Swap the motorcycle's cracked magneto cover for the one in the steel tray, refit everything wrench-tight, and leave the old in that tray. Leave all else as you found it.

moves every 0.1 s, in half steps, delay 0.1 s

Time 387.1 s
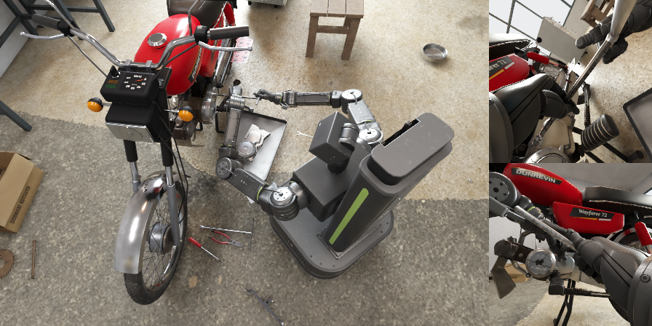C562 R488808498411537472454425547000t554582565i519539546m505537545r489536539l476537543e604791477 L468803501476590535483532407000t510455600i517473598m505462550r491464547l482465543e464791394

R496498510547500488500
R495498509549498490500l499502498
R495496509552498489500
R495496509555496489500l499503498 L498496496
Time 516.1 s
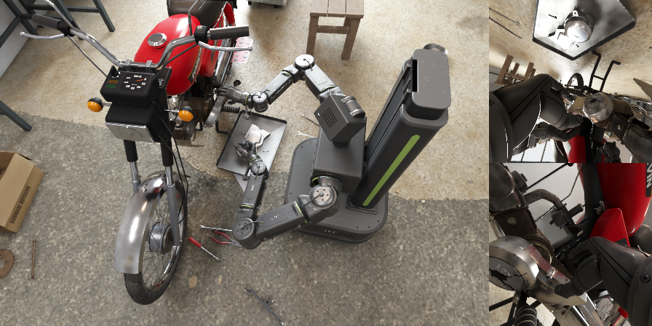C562 R455791492441568543431430518056t513505604i517574605m503573605r489574602l476576591e553775520 L470811437423483561461437433018t513482604i513440605m505463562r492466556l482468549e483788324

R500498503498500493500t500505500i500495500m500495500r500495500l501494500e489436498 Le500498503
R495498506493502486500e488454495
R488502514489504477500t500505500i500495500m500496500r500496500e488464492
R483502517484506467500t500508500i500496500r500498500e485464492
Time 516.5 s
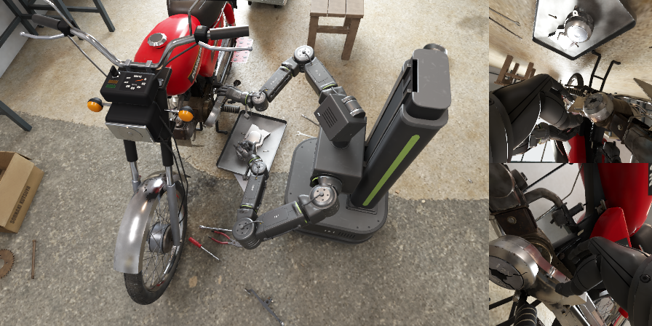C562 R455791492442570542430431518051t513508604i517571605m503571605r489571602l477571592e552764521 L470811437423483561461437433018t513482604i513440605m505463562r492466556l482468549e483787324

R480506523482508463500t500499500i500499500
R477508523482508463500t500499500
R477518523485506471500t500498500
R481526518
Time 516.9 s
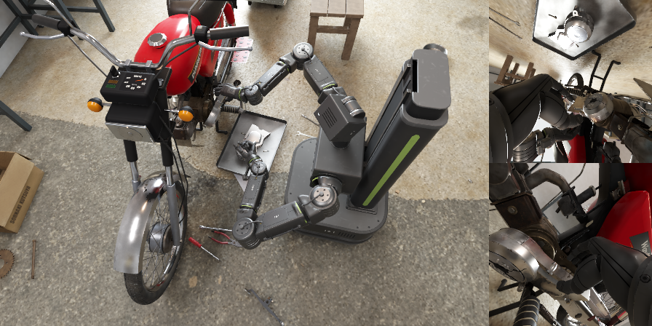C562 R452793496460584536418449528045t513511604i517568605m503568605r489568602l477569591e549758519 L470811437423483561461437433018t513482604i513440605m505463562r492466556l482468549e483787324

R488526514
R492522509
R496514505
hold
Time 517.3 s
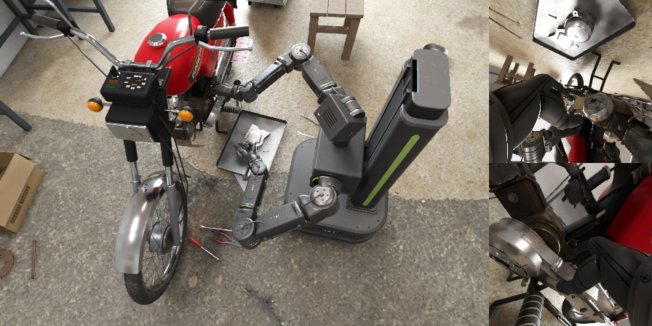C562 R449798498467588533415457531045t513511604i517568605m503568605r489568602l477569591e547759518 L470811437423483562461437433018t513482604i513440605m505463562r492466556l482468549e483787324

hold
hold
R500498500
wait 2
Rt500501500i500499500m500499500r500499500l500498500
Rt500505500i500495500m500495500r500495500l500494500
hold
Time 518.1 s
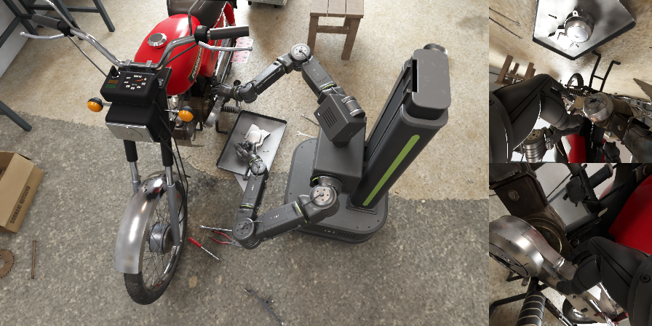C562 R449799499467588534415456531045t513511604i517568605m503568605r489568602l477569591e547759518 L470811437423483562461437433018t513482604i513440605m505463562r492466556l482468549e483787324

Rt500505500i500495500m500495500r500495500l500494500
Rt500504500i500495500m500495500r500495500l500495500
Rt500504500i500495500m500495500r500495500l500495500
Rt500504500i500495500m500495500r500495500l500495500
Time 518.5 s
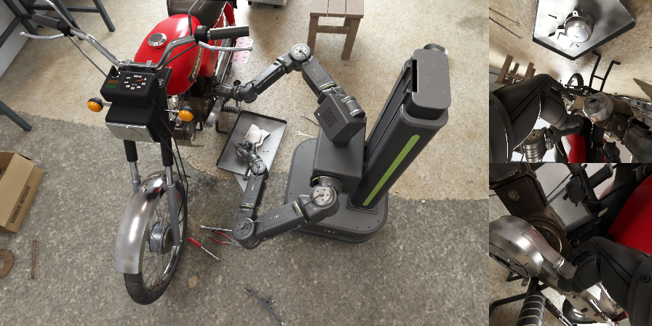C562 R449799499467588534415456530033t513516605i517562605m503562605r489562602l477562592e547759518 L470811437423483562461437433018t513482604i513440605m505463562r492466556l482468549e483787324

Rt500504500i500494500m500495500r500495500l500495500
Rt500504500i500495500m500495500r500495500l500495500
Rt500505500i500494500m500495500r500495500l500496500
Rt500505500i500494500m500495500r500495500l500495500
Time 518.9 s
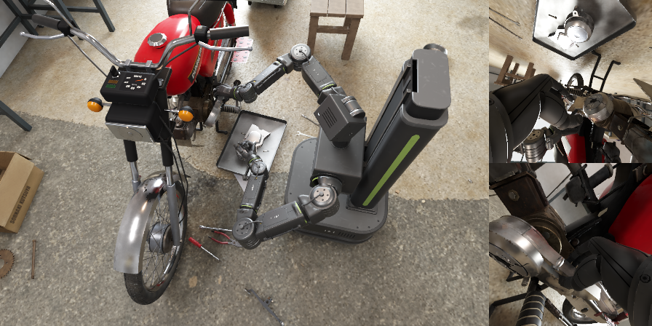C562 R449799499467588534415456530022t513521605i517555606m503556605r489556602l477556592e547759518 L470811437423483562461437433018t513482604i513440605m505463562r492466556l482468549e483787324

Rt500505500i500494500m500495500r500495500l500496500
Rt500500499i500494500m500495500r501500500l500496500
Rt500500499i500499499m500495500r500501500l500495500
Rm500495500
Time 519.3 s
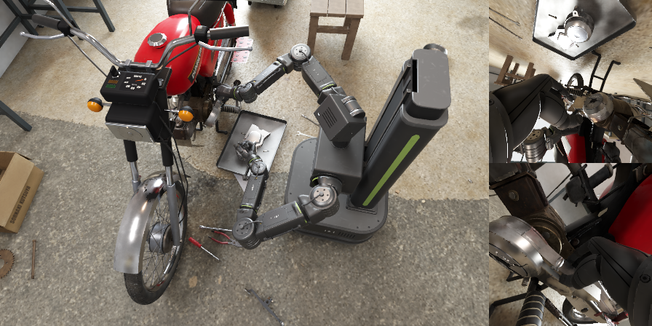C562 R449799499467588534415456530015t513522605i517550606m503550605r489552603l477550592e547759518 L470811437423483562461437433018t513482604i513440605m505463562r492466556l482468549e483787324

Rt500501500m500495500l500495500
Rt500504500i500499500m500498500r500499500
Rt502519495i500491498m500497498r500497499l500499500
Rt503533487i499484494m501494496r501496499l500498499
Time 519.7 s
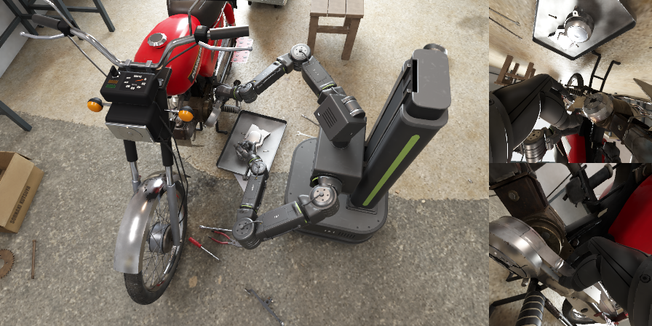C562 R449799499467588534415456530016t513520605i517550605m503546606r489553602l477547592e547759518 L470811437423483562461437433018t513482604i513440605m505463562r492466556l482468549e483787324

Rt505539481i499481491m501491494r501495498l501497499
hold
Rt505538481i500481491m500490495
hold
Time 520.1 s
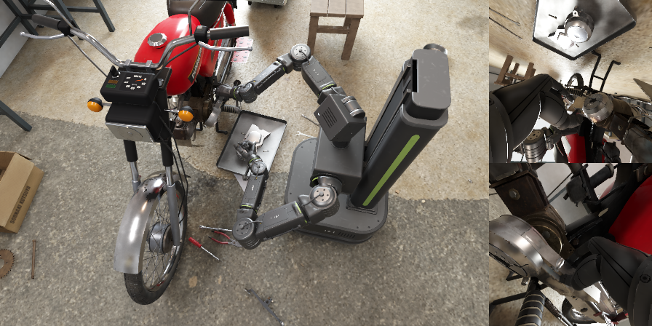C562 R449799499467588534415457530010t513523604i517547605m504545605r490551602l477548592e547759518 L470811437423483562461437433018t513482604i513440605m505463562r492466556l482468549e483787324

hold
Rr500497499
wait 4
R501496498
R501496498499502502500
hold
hold
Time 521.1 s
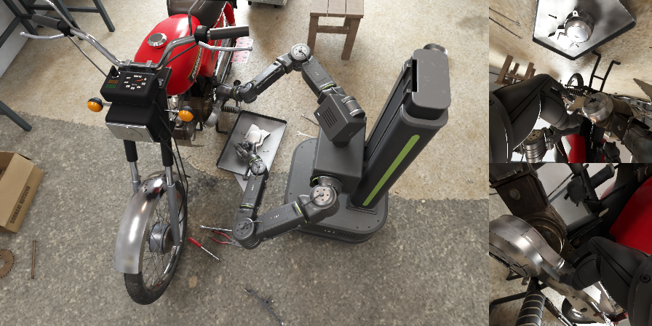C562 R449799499468588534415457530010t513523605i517546605m502544605r490550601l476548592e546759518 L470811437423483562461437433018t513482604i513440605m505463562r492466556l482468549e483787324

hold
R501496498
R504496498i499483492m502492496l502496499
R507496498
R511494496
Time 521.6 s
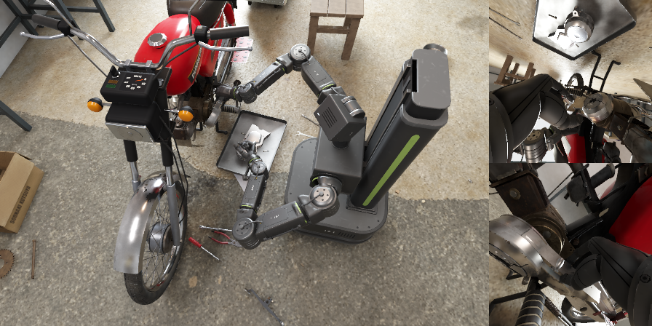C562 R449799499468588535415457530010t513523604i519546605m503544605r490551602l477548592e546759518 L470811437423483562461437433018t513482604i513440605m505463562r492466556l482468549e483787324

R515494495
R518494495
R518492495t503537481i495481490
R518490497
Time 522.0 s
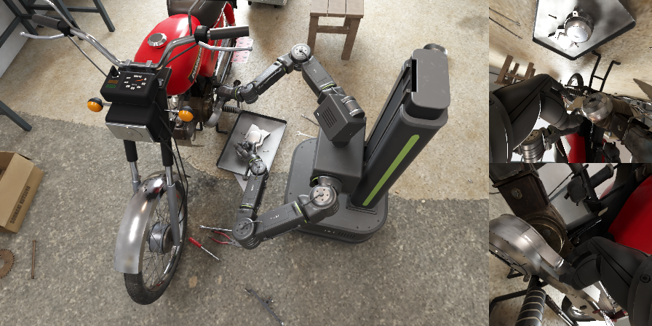C562 R451799498468588535415457530010t514523604i521547605m503544605r490551602l478548592e547759518 L470811437423483562461437433018t513482604i513440605m505463562r492466556l482468549e483787324

R515488498
R515490498
R514492496i497483492m501493496
R515492498
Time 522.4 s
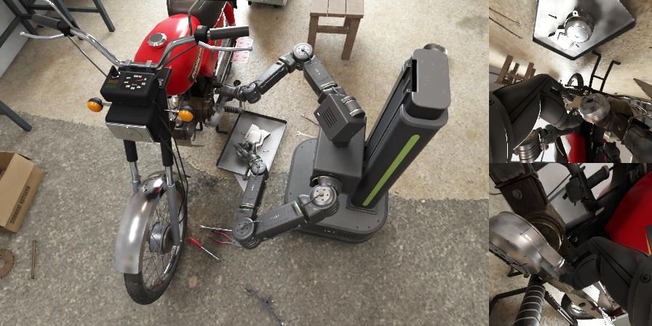C562 R454798498468588535415457531009t514523604i519546604m503543605r490551602l477548592e549759519 L470811437423483562461437433018t513482604i513440605m505463562r492466556l482468549e483787324

R515490498
R515488498
R514484496
R513482498
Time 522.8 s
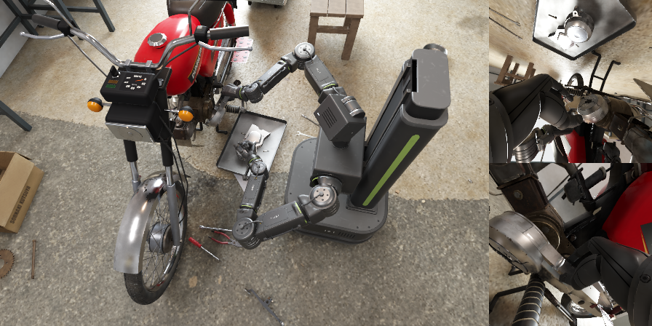C562 R456798498468588534415457531009t514524604i517546605m504543605r490550602l477547592e551760520 L470811437423483562461437433018t513482604i513440605m505463562r492466556l482468549e483787324

R513482498497500503500
R513484498
R511484496
R511482496
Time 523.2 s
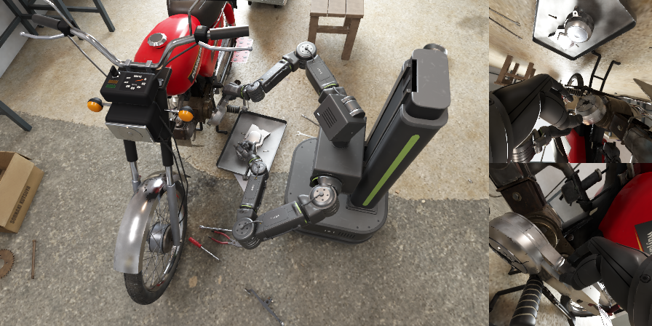C562 R458796498468588534415457531009t514524604i517547605m504544605r490550601l477547592e553759521 L470811437423483562461437433018t513482604i513440605m505463562r492466556l482468549e483787324

R511480496m500494497l502496498e507490501
R510482498
R508484497
R507486498
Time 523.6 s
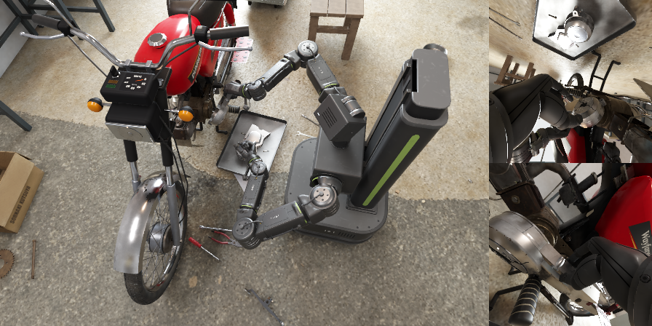C562 R460794497467588534415457531008t514524604i517546605m504543605r490550601l477547592e554758521 L470811437423483562461437433018t513482604i513440605m505463562r492466556l482468549e483787324

hold
R504490498
hold
Rl503497499
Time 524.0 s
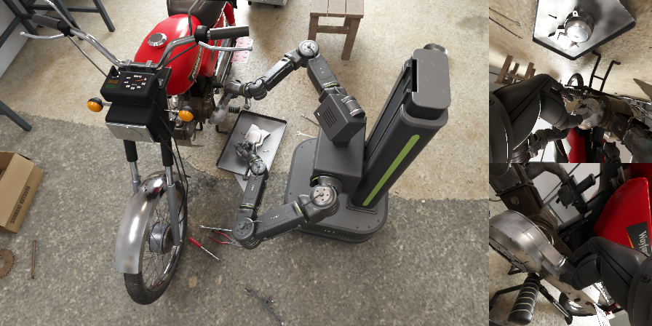C562 R460793497467588534415457531008t514524604i517546605m504543605r490550601l477547591e555758521 L470811437423483562461437433018t513482604i513440605m505463562r492466556l482468549e483787324

hold
hold
R511490496 L498502487507496495500
R524484494 L497508473513490488500
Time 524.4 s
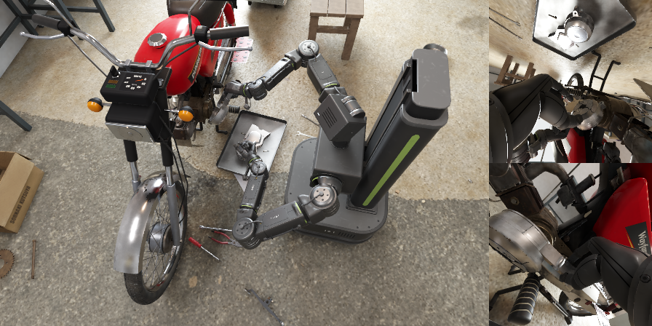C562 R461793497467588534415457531008t514524604i517546605m504543605r490550601l477548592e555757521 L470811437423483561461437433018t513482604i513440605m505463562r492466556l482468549e483787324

R540476485500496503500 L493514457520484480500
R548474473499492504500 L492518445525480474500
R543478450496484510500t502534482m500496498r500497499 L489520440529478473500
R532486430495476514500 L489522437531478471500
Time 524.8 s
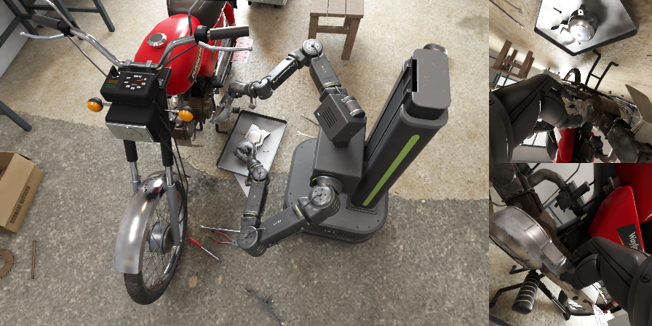C562 R467789494465588533415456529006t514526604i517545604m504542604r490550601l477547591e559758523 L468814430416486552460450423018t513482604i513440605m505463562r492466556l482468549e487794318

R523494413495468517500 L489522437532478470500e555544447
R518498407497464519500 L489522437532478470500
R514504406496464520500e493504496 L489522437530478468500
R506510405494466519500e481508497 L489522437529476470500
